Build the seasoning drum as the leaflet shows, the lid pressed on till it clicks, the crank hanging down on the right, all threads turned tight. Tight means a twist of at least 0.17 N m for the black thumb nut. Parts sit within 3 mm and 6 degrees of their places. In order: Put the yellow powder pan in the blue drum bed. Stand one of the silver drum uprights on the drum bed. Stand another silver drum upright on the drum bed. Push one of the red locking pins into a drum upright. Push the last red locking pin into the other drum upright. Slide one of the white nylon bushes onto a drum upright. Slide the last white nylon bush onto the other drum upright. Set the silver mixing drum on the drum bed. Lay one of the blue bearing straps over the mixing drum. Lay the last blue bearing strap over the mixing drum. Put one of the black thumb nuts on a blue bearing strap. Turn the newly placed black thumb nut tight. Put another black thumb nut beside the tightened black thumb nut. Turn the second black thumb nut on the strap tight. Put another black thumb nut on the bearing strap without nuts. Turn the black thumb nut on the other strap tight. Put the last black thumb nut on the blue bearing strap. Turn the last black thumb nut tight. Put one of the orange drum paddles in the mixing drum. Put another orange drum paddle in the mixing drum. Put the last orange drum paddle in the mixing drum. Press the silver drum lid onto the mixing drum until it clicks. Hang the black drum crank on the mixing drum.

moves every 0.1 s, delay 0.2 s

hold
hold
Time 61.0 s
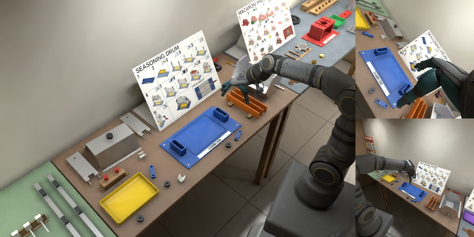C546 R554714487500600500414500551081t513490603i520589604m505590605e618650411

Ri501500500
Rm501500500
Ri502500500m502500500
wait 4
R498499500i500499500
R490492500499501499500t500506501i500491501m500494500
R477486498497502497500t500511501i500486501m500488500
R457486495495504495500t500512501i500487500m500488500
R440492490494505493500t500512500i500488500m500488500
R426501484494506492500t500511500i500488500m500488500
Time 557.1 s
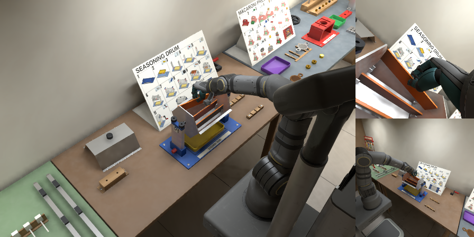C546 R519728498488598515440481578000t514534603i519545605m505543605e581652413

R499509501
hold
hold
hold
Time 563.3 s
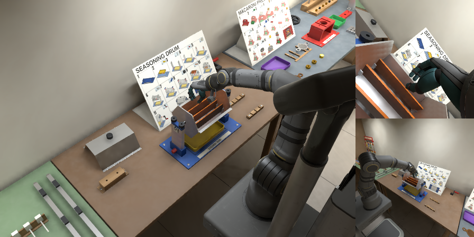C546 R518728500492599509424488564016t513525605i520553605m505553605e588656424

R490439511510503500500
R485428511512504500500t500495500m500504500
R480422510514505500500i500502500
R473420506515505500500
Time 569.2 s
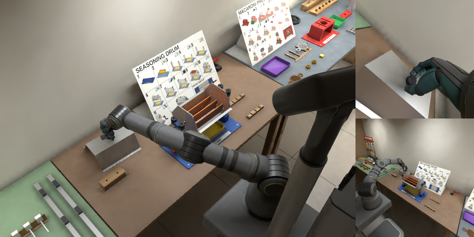C546 R430755477500600500437500578026t513520605i520558605m505559605e511695412

Rt500506498m500498499
Rt501517495i499493498m500494497
Rt502526491i498488496m500490495
Rt503526490i498487496m500489495
R501497501t503526490i498487496m499488495
R501485501
R501471501
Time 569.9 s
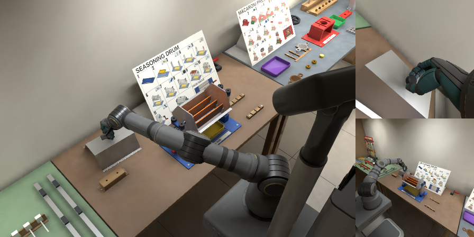C546 R430755477500600500437500578018t513524604i521555605m506555605e511695412

R502453501i497486495
R504441501
R507434502
R510432503499499500500
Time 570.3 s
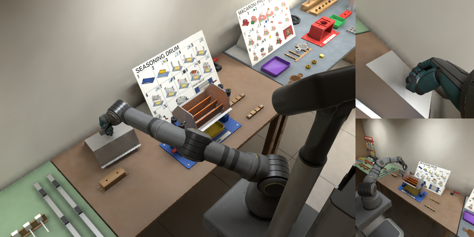C546 R430747477500600500437500578018t513525604i520555605m504555605e512693412

R514432503
R518434504
R524436504500499500500
R529438506
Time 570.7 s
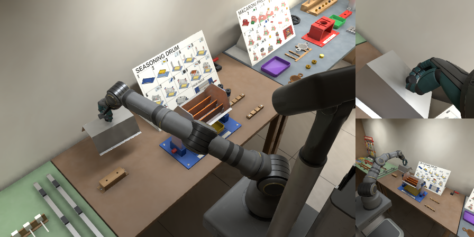C546 R433727477500600500437500577018t513525604i520555605m504555605e515686414

R535441506500499500500
R540445508500499500500e522470492
R546451508
R550456509500498500500
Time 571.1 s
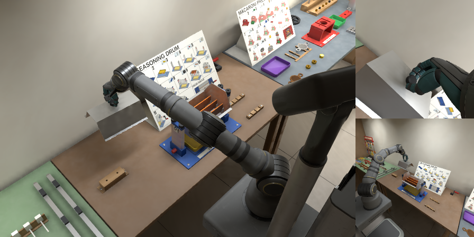C546 R441708479500600500436500577018t513525604i520555605m504555605e520678414

R555462510
R559468511
R562474512500499500500
R564480512
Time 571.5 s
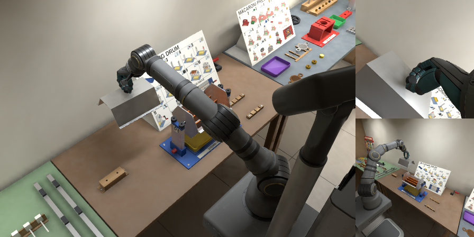C546 R456695482500600500435500576018t513525604i520555605m504555605e528668410

R565486512500498500500
R566492512
R566497512
R566502512499499499500
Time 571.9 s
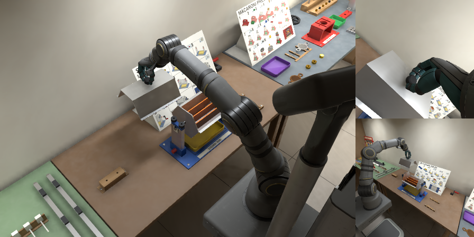C546 R475689485499600500434499575018t513525604i520555605m504555605e541658407

R565507512
R564512512499499499500
R563517512500499500500
R561521511500499500500
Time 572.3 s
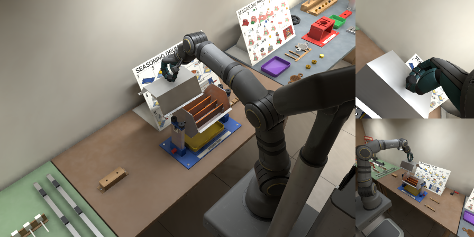C546 R495690489500600500433500574018t513525604i520555605m504555605e556652406

R558528510
R552533509500499499500e539501503
R541537507
R530536505
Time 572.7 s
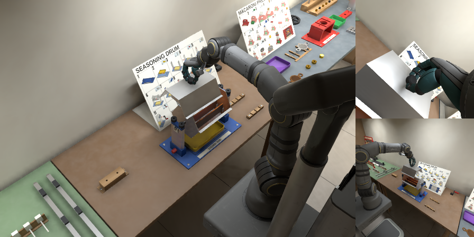C546 R514697492500600500432500574018t513525604i520555605m504555605e572650407

R518527503500499500500
hold
hold
hold
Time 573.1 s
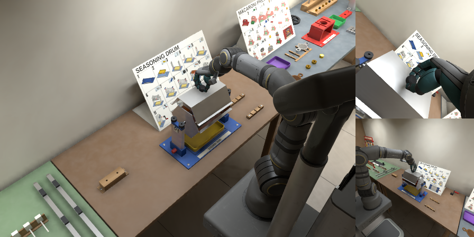C546 R523708493500600500432500573018t513525604i520555605m504555605e579651407

hold
hold
hold
hold
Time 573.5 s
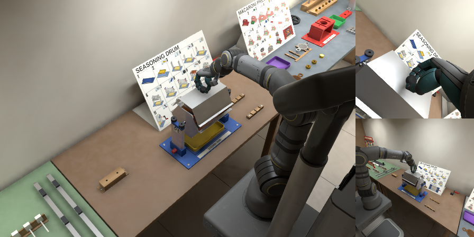C546 R524709494500600500431500573018t513525604i520555605m504555605e579651408

R499499501
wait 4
Rt504525490
hold
hold
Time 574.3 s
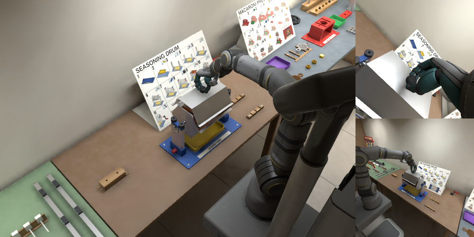C546 R524709494500600500431500573018t513525604i520555605m504555605e579651408

Ri498485495
Rt502525490m501489496
hold
hold
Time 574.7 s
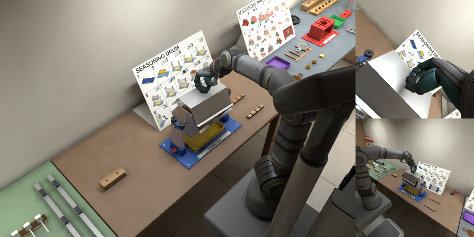C546 R524709494500600500431500573018t514524604i520555605m504554605e579651408

hold
hold
hold
hold
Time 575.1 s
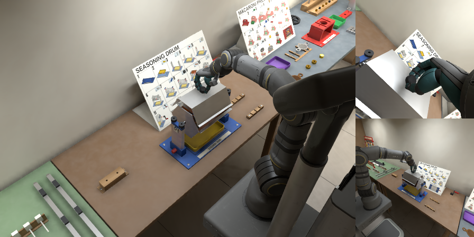C546 R524709494500600500431500573018t514524604i521555605m506555605e579651408

hold
hold
hold
R499499500500499500500
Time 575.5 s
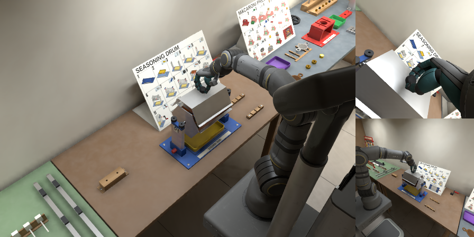C546 R524709494500600500431500573018t514524604i521555605m506555605e579651408

R500501500500497500500
R500503500500496499500
R500505501
R500506501
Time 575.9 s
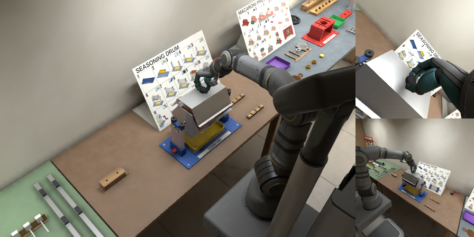C546 R524709494500600500431500572018t514524604i521555605m506555605e579651408

R500507501
R500507500
R500507500
R500507500
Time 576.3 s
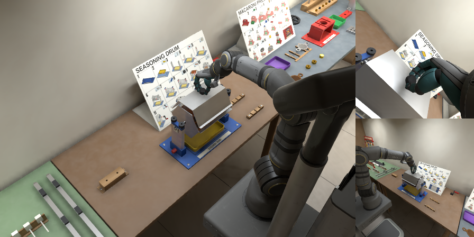C546 R524711494501600500429500570018t514524604i521555605m506555605e578651408

R500507500
R500507501
R500506501
R500506501
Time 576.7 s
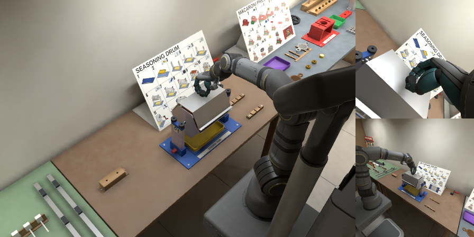C546 R524714494501600500429500570018t514524604i521555605m506555605e577650408

R500507500
R500507500
R500508500
R500510500500500500500
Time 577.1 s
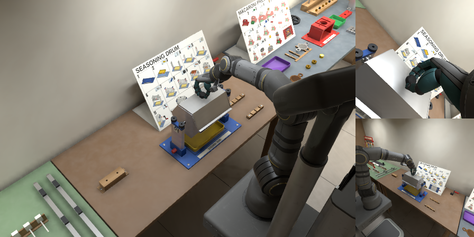C546 R524716494501600500429500570018t514524604i521555605m506555605e576650408

R500512500e500501502
R501514500e501501503
R501516499t503525490i498487496e501501503
R501517499e501501503
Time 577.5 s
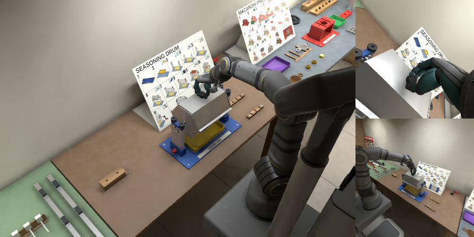C546 R524716494500600501429499570018t513525604i521555605m506555605e575650408

R500517499e501501504
R498499502500500500500t502515495
hold
R499499502i497490497
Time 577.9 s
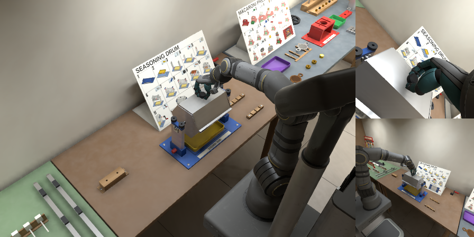C546 R524718494500600501429499570017t513525604i522555605m506554604e576650409

R500500501
hold
hold
R500496501
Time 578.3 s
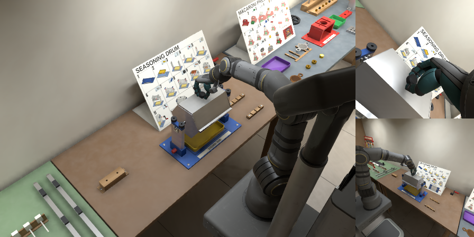C546 R523717494500600501429499570018t513523604i521554605m506553604e576651409

R500491501
R500489501
R500490501t502517495
R500493500
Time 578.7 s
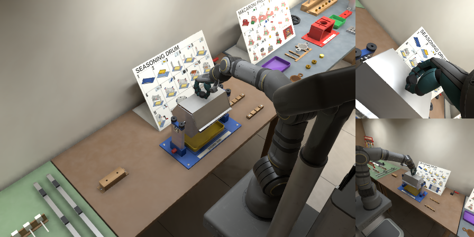C546 R523716494500600501429499570018t513522604i521554605m506553604e576651409

Rt501516495
Rt500516495
hold
Rt499516495
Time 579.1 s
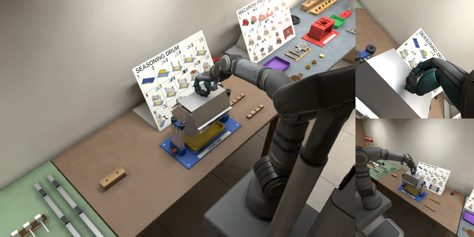C546 R523714494500600501429499570018t513522604i521554605m506552604e577651409

hold
hold
hold
hold
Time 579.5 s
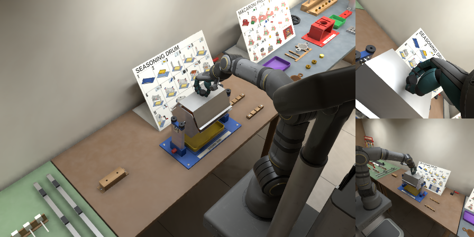C546 R523714494500600501429499570018t512522604i521554605m506552604e577651409

hold
hold
hold
hold
hold
